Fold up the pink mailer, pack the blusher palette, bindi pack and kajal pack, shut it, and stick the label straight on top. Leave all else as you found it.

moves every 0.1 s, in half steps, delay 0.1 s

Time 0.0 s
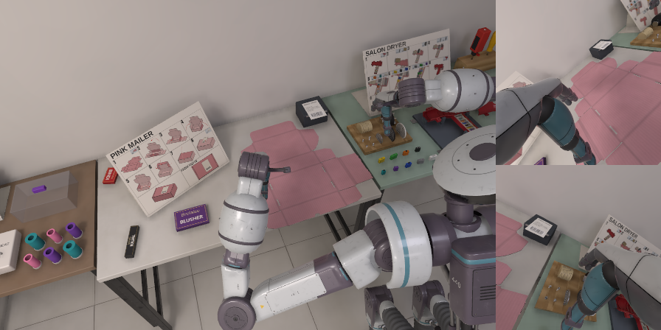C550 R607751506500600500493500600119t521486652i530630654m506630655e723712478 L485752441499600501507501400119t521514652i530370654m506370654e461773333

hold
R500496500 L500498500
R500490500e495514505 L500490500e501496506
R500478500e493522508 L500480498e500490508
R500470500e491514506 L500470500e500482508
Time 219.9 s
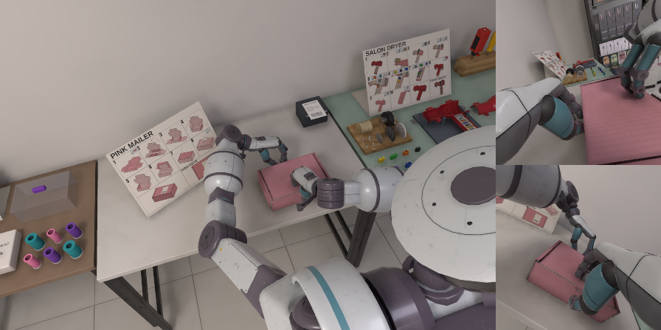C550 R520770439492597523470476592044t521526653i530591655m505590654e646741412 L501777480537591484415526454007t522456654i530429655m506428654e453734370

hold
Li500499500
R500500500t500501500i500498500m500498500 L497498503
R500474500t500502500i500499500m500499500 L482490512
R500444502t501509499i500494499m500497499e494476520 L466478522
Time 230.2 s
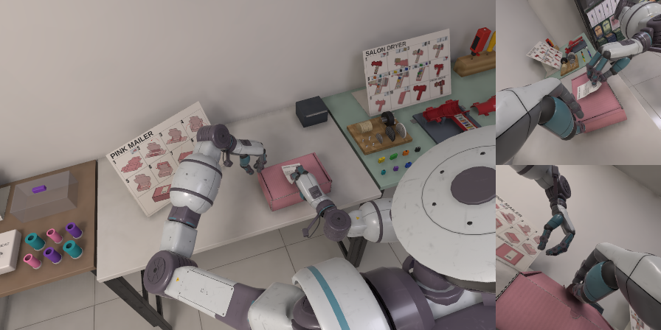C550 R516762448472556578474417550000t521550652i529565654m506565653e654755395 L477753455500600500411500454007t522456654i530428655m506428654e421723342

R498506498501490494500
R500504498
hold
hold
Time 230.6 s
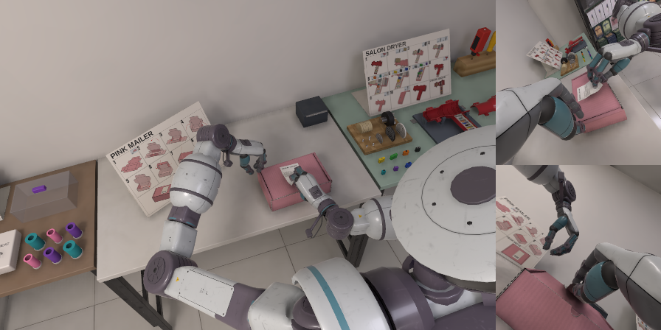C550 R516764447470556577468418547000t521550652i529565654m506565653e656753397 L477753455500600500411500454007t522456654i530428655m506428654e421723342

hold
R499500506500494500500 L531506512500504500500
R503500512500490500500 L565514525500508500500
Rt503505499m501497499 L594520535498512500500
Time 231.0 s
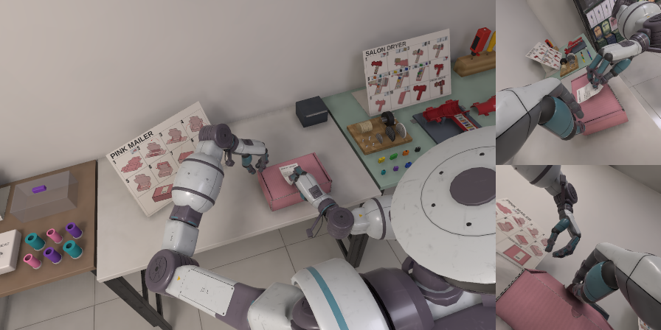C550 R515763448468556577467418546000t521550652i529565654m506565653e657752397 L481754456501600500411501455007t522456654i530428655m506428654e422723344

R503502505i500495499 L602520537500514500500
L602520537500514500500
Ri500494498 L593524533500512500500
L575530526
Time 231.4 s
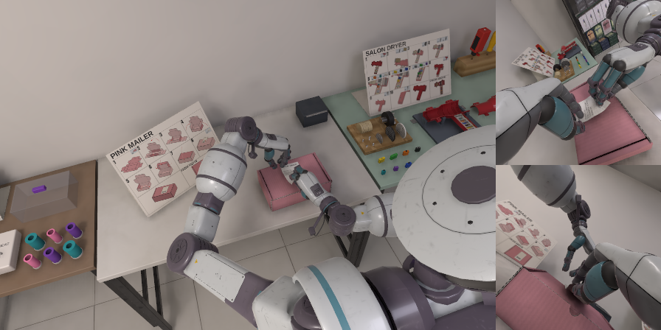C550 R516764449467556576466418546000t522550653i530565654m506564653e659751398 L502759464500600499407500464007t522456654i530428655m506428654e434727357

Rt502506498 L555536519502502502500
L531534510
L511528504502500500500
L502524500
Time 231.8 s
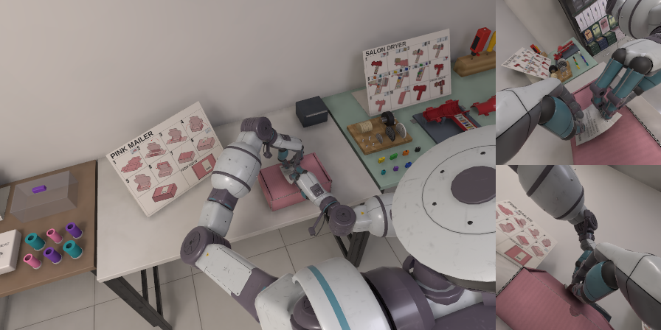C550 R516764449467556576466418546000t522550653i530565654m506564653e659751398 L512765468500600499406499466007t522456654i530428655m506428654e442730363

L502522498
Rt502507498
L500516500t499501500
Rt502509497i500494498m500496498 L500516500
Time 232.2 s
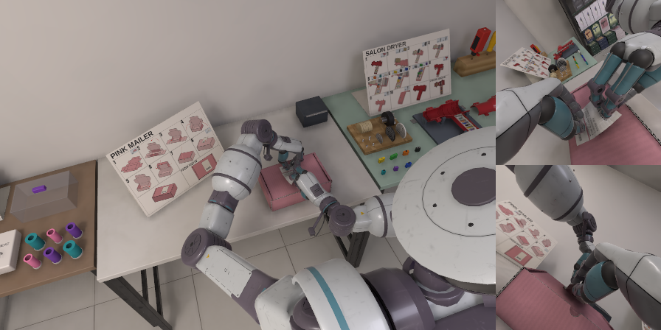C550 R516764449467556576466418546000t522550653i530565654m506564653e659750398 L512767468500600500406500466007t522455653i530428655m506428654e442731362

Rt502510497i500493498 Le495500497
Rt503511497
R500498502 Lt499502500
Ri499493497m500495498 Li500501500
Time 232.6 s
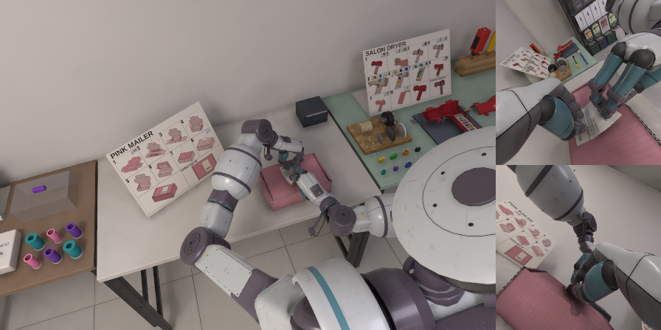C550 R516764448467556576466418546000t522550653i530564654m506564653e659751398 L512767468500600500406499466007t522455653i530428655m506428654e442730363

Lt499502500
R499496504t501506498i500496499m500497499 L500516500
R499494504t500500499i501500500m501500500 L500520500
R497494507t500499500i500501500m500501500 L498522500
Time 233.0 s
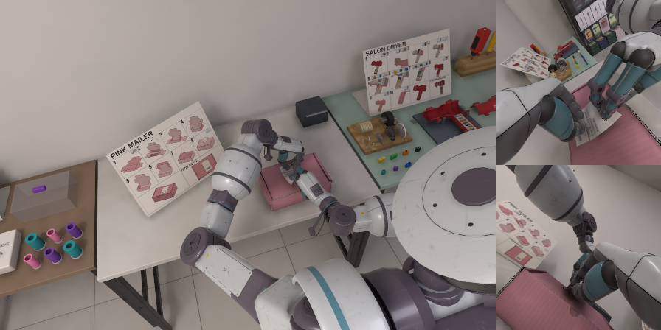C550 R516763449467556576466418546000t522550653i530565654m506564653e659751398 L512767468500600500406500466008t522456653i530429654m506428654e442731363

R497494507 Lt500497499i500502499
R499494506t500499500i500502500m500502500 Lt500493498i500504498m500501499
Lt501492498i500505498m500502499
Rt501495500i500505500m500505500 Lt501491498i500504499
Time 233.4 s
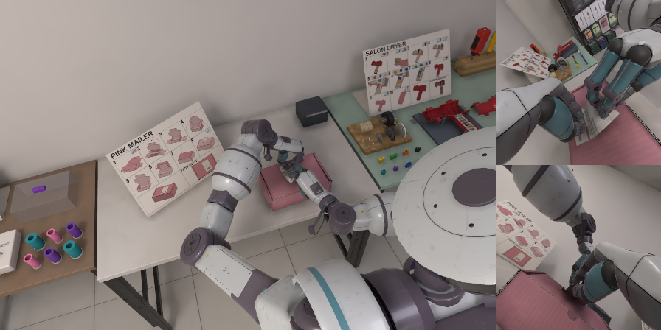C550 R515762449467556576466418546000t521548653i530566654m506566653e658750398 L512767468500600500406500466005t522455652i530431653m506429653e442731363

Rt501490500i500510500m500509500 Lt501490498i500504499m500502500
Rt501487500i500510500m500510501 L504520501
Rt500489500 Lt500493498i500501500
Lt500496499i500499500
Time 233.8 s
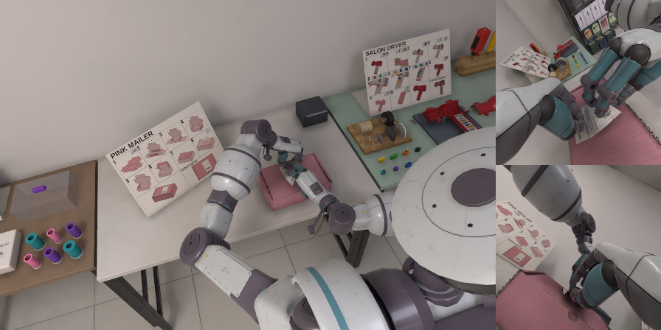C550 R515762449467556576466418546015t522539653i530575654m506574654e658750398 L511768467499600500406499466000t522451652i530435652m506431653e442731362

Lt500499500i500498501m500499501
Rt500501500 Lt499501501i500498501m500498501
Rt500504500 Lt499502501i500497501
Rt500505500 Lt499503501m500497501
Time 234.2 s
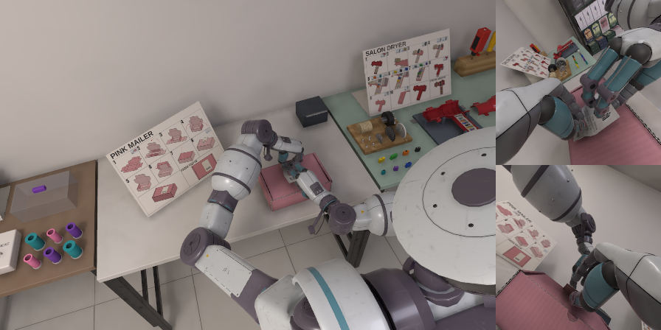C550 R516762449467556576466418546023t522534653i530577654m506577654e659750398 L512768467500600500406500466000t522451652i530433653m506431653e442731363

Li500497501
R499502504 Lt499503501
R497502507 Lt499504501
Li500497501
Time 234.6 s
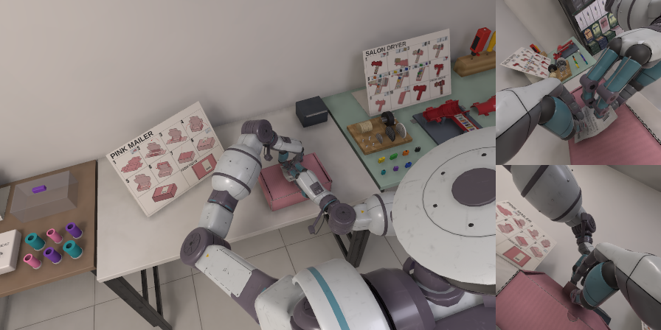C550 R515762449467556576466418546019t522538653i530577654m506577654e659750398 L512768468500600500406500466000t522451652i530432653m506430653e442731363

Lm500498501
hold
hold
R500502502 L500522500
